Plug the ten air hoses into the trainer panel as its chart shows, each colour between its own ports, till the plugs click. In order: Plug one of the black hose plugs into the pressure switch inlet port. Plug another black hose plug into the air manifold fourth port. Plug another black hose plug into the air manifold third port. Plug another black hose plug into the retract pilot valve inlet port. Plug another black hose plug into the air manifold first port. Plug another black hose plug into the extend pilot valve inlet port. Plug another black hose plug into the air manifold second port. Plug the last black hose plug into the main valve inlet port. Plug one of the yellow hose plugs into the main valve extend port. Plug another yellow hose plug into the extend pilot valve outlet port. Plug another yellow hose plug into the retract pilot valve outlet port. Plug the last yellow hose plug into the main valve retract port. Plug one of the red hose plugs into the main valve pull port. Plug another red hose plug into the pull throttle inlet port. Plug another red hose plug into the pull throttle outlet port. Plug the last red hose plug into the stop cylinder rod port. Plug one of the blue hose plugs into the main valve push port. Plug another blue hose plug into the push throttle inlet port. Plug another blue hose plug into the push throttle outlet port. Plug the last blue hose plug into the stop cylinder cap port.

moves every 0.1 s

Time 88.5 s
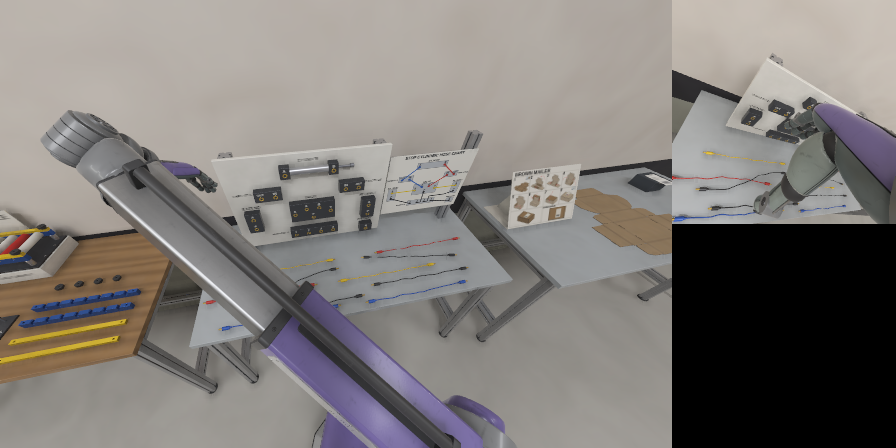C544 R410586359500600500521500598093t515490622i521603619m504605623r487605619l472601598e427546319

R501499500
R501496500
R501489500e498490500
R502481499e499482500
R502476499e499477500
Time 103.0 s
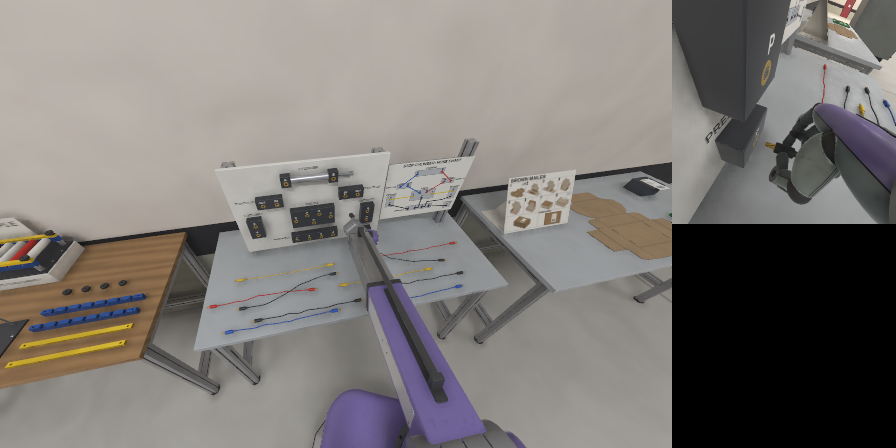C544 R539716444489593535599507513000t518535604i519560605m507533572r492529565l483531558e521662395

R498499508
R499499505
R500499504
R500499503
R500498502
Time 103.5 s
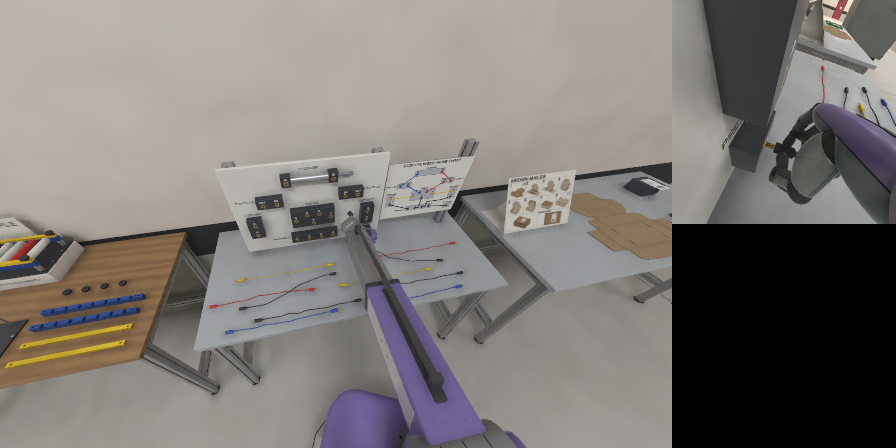C544 R538716447493593536599504509000t518535604i519560605m507533572r492529565l483531558e519663399

R500498502
R500499502
hold
hold
Rt500503498i501494497
Ri501493496m500500499r500500498l501500500
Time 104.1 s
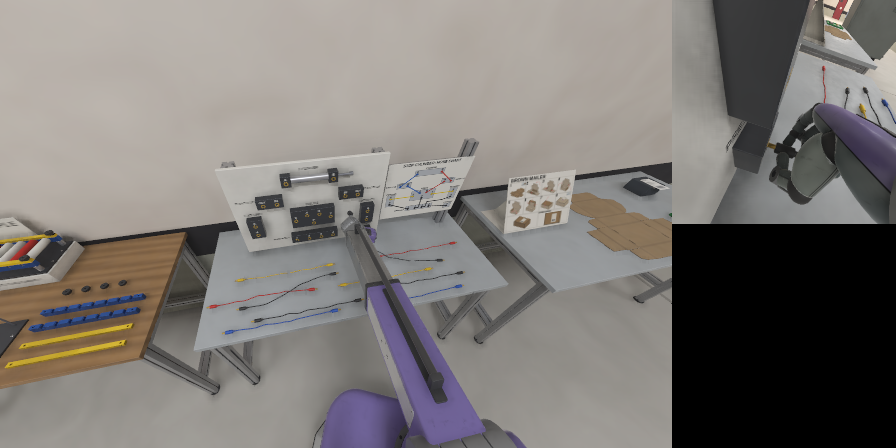C544 R538716448493593536599504509000t518536604i519560605m507533572r492529565l483531558e519663400

Rt501505497i502492495
Rt501509495i502488493l501500501
R500498501502500501500t502514492i504484490
R500498502504500501500t502514491l501500500
R500498503505500501500t502516491
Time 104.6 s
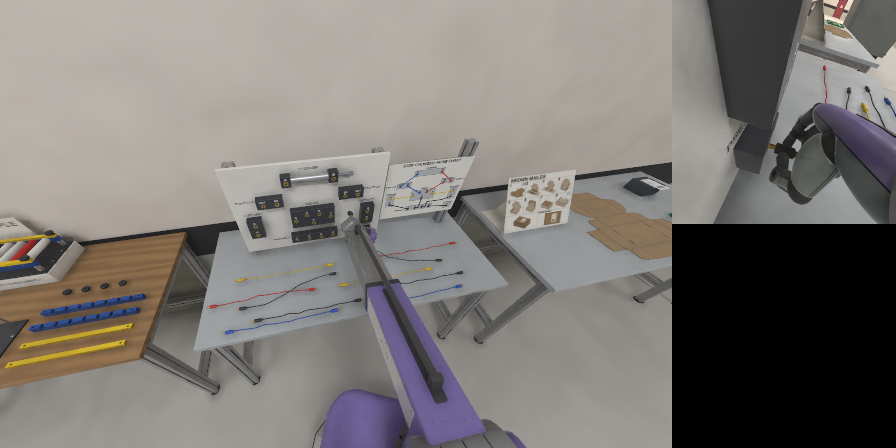C544 R538716449492592539599505509000t518536604i519558604m507533571r492529565l483531557e519663400

R500499504504501501500m500500499
R500499504503501501500
R499499505502500501500
R499499506
R499499507
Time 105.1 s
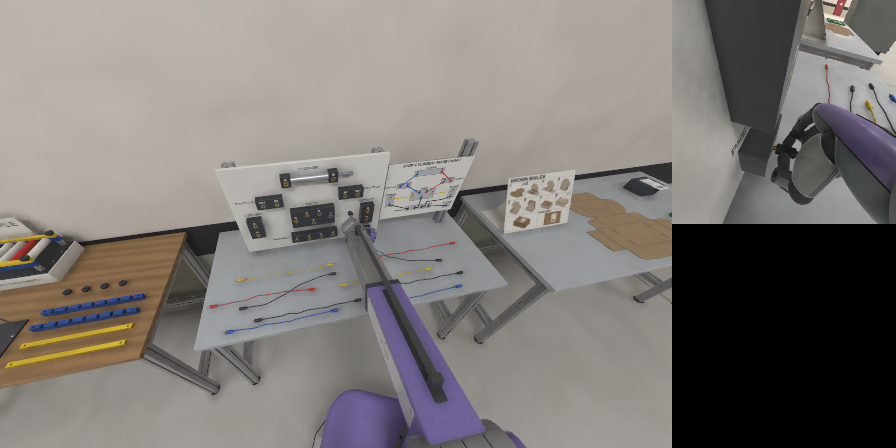C544 R537716451491590542599506509000t516536604i519558604m507533570r492529564l483530557e519664400

R499499508
R499499507
hold
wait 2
R500499501
R500499498
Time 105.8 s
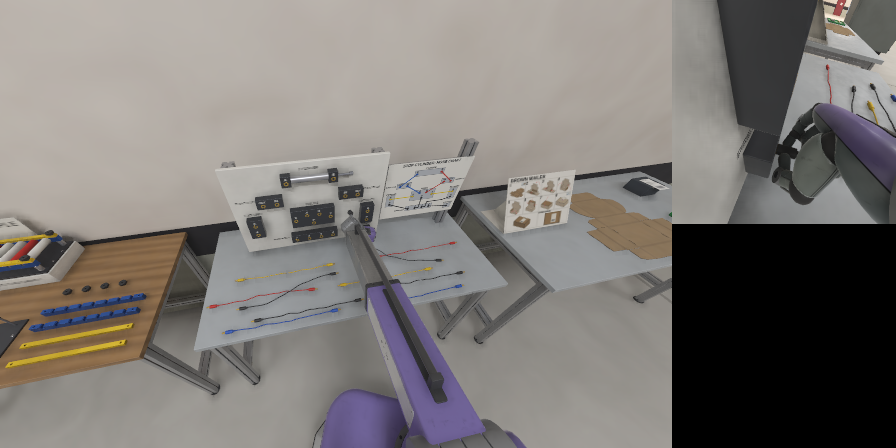C544 R537716452491590543599506509000t516536604i519558604m507533570r492529564l483530557e519664401

R501499496500500500500
R501499496t504516489
R501499496
Rt503514490i503487492r500500498
Rt503516489i503485491
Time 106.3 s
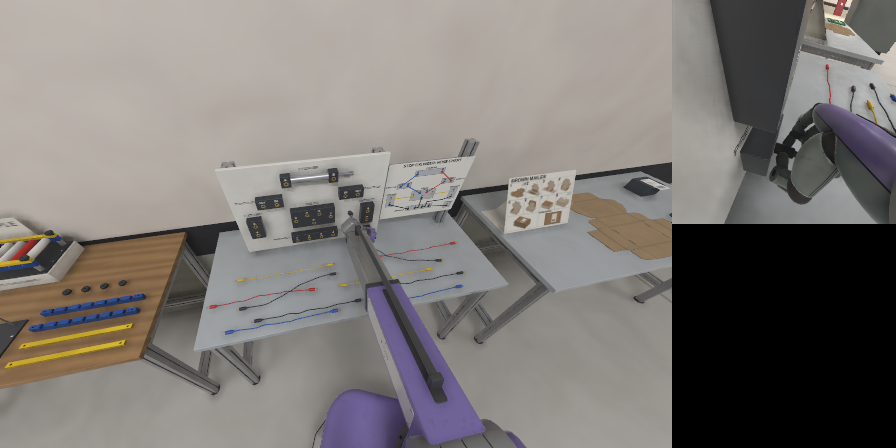C544 R537716450491590543599506509000t518536604i519558604m507533570r492529564l483530557e519664399

hold
hold
R501498499t501509495i501492496r500500499
R501498500t499500500i499500500r500500501l500500501
Rt500499500i500501500r499500500l500500501
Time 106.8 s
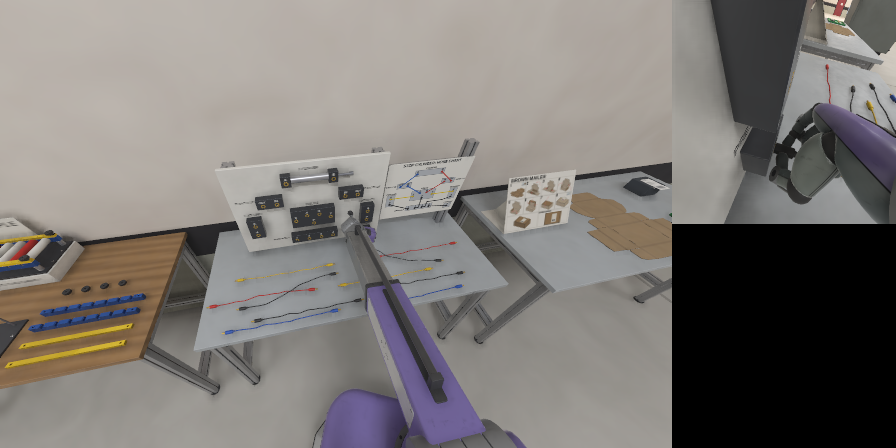C544 R537716451491590542599506509000t518536605i519559605m507533570r492529564l483530557e519664399

R501499500r500500499l501500500
Rt501499499i500500499r500500499l500500499
R500499500t501498500i500501500
R500498500t501495501i499505500m500500501r500500501l500500501
R501497499t499491500i498509500m500501508r499501506l500501505
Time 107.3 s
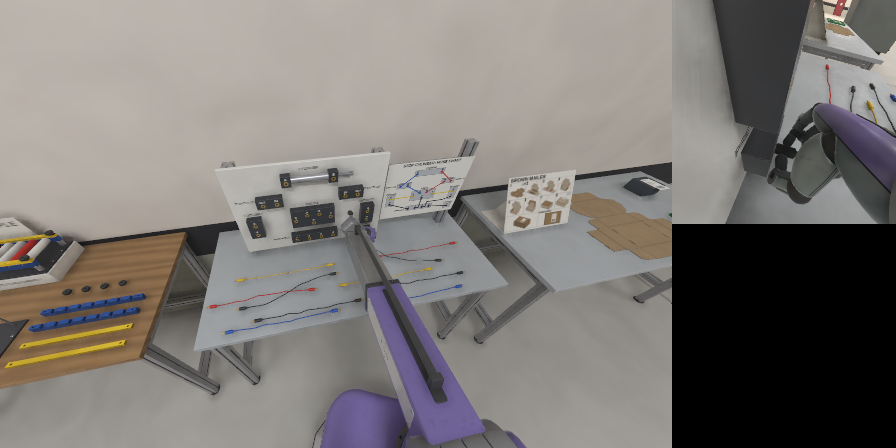C544 R537716451491590543599506509000t519532605i519562605m507533570r492529564l482530556e519664400

R502494496i498509500m500502509l500501510
R503490492t499496499i499504500m499502509l500501506
R504484487t500500499m499503508r500501507l501500506
R505480482t500501500m499502507r500502507l501500505
R507478473m500501505
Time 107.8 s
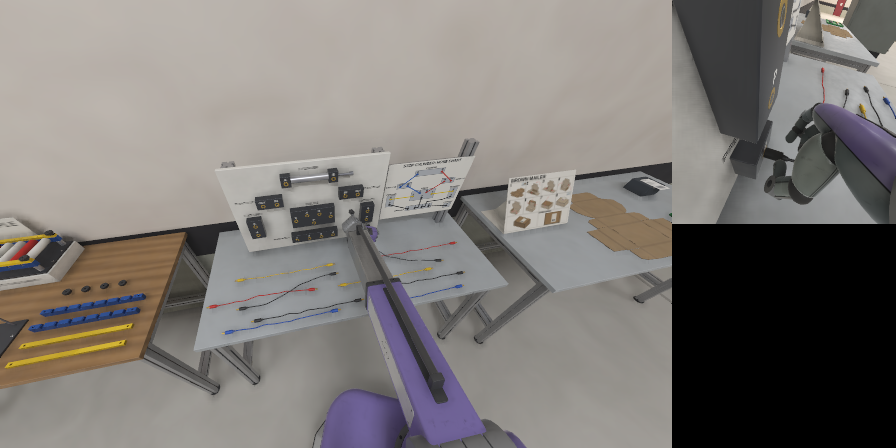C544 R538710447491590543599506509012t518526604i517570605m506536583r492530575l483531566e520659395

R509480466m500501502
R509483463m500501502l500501502
R508488468
R505494479
Rl500501502
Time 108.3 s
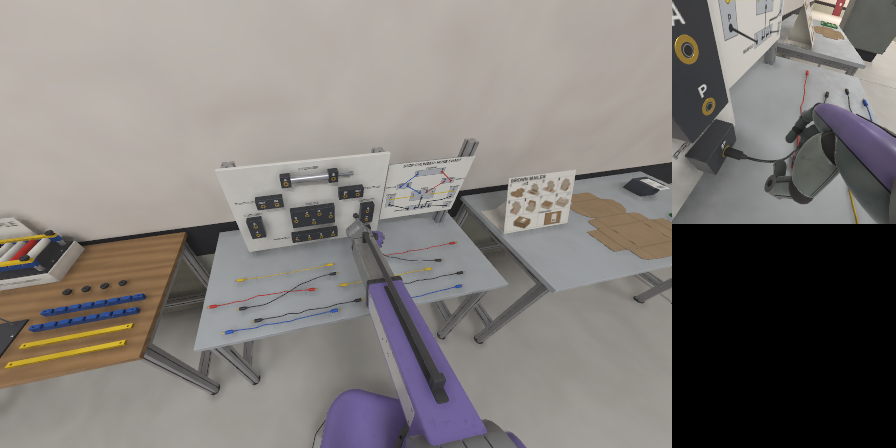C544 R542704433491590543599506509012t518526604i517570605m506536586r492532578l482532569e523653381

hold
hold
hold
R505497490500501500500
R511496481500503500500
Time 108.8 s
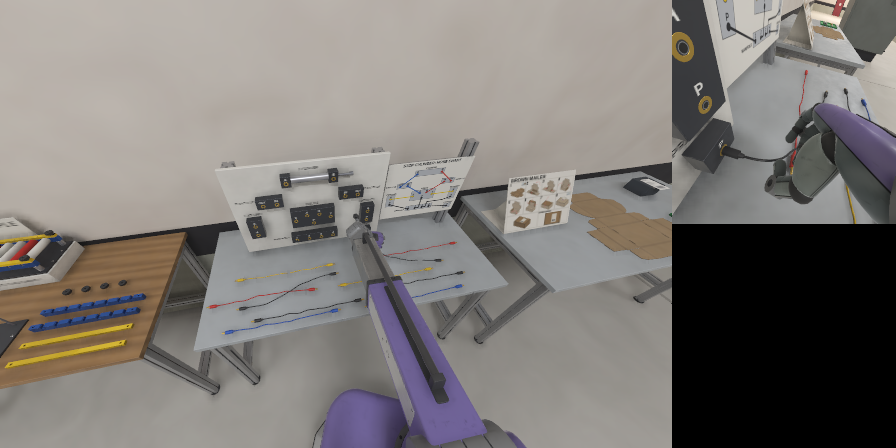C544 R542704431491590543599506509012t518526604i517570605m506536586r492532578l482532570e524653380

R521497476500509500500
R527500477499514499500
R533502479499518499500
R535502480499520499500
R537503480499521499500
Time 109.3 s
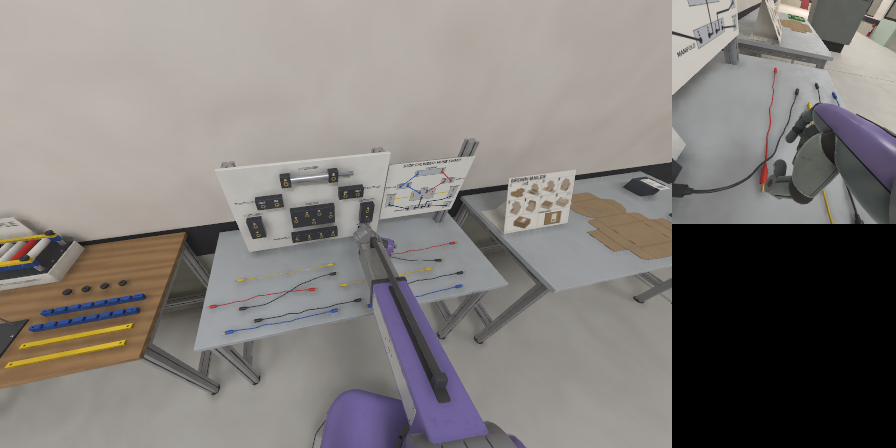C544 R556704421502590543599505485012t518526604i517570605m506536586r492532578l482532570e530653375

R537503480499521499500
R538503481498521499500
R538503481498521499500
R538504482498521500500
R538504482499521500500
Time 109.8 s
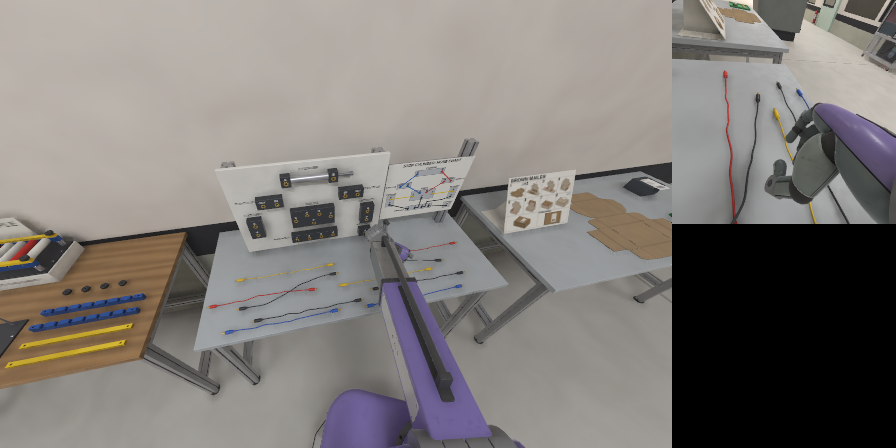C544 R574706411516591538588504453012t518526604i517570605m506536586r492532578l482532570e541654378

R539504482498521499500
R538503482498521499500
R537503482498521500500
R538503482499521500500
R538503482499521500500
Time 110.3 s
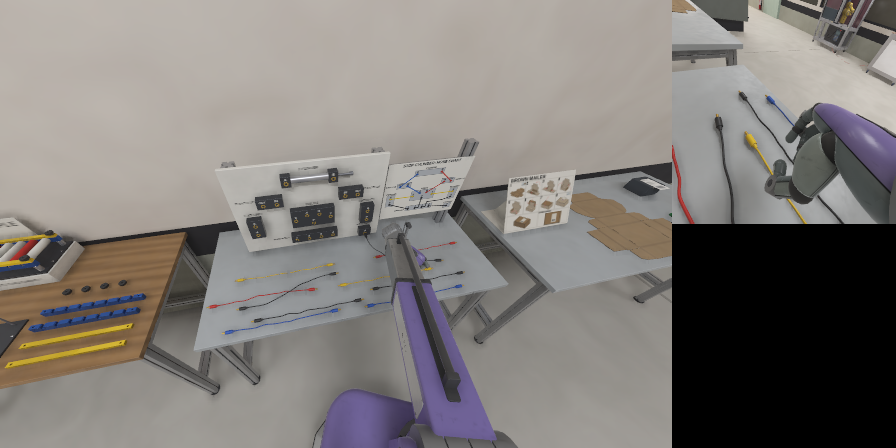C544 R593708402528592528566502425012t518526604i517570605m506536586r492532578l482532570e556656383

R538504483498521500500
R538504483498521500500
R539504483498521500500
R538503482499520500500
R536502483499519501500
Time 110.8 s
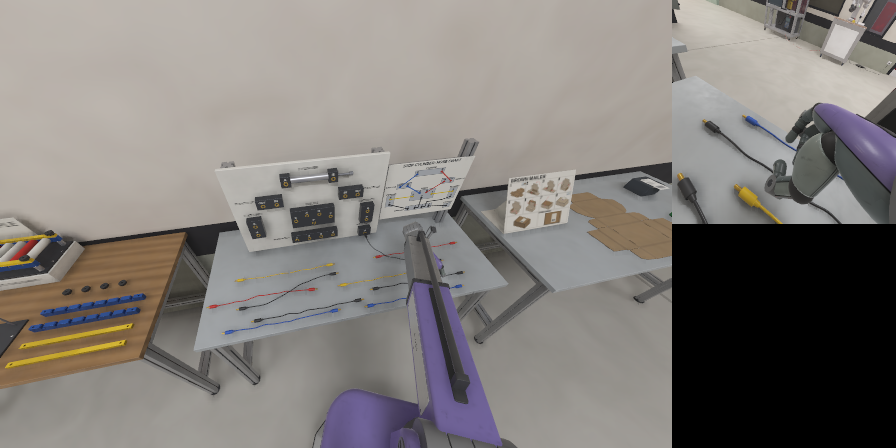C544 R612709394536592514536501407012t518526604i517570605m506536586r492532578l482532570e576657388

R533502485499515501500
R528502487499511500500
R517501491
R507500496500502500500
R501499499
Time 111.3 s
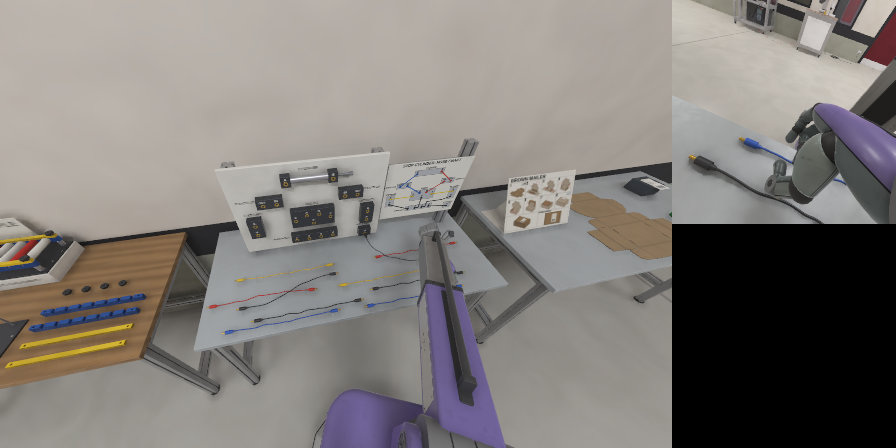C544 R623710389537593507520500402012t518526604i517570605m506536586r492532578l482532570e589658388

hold
hold
B504500500
B515501500
B529503500
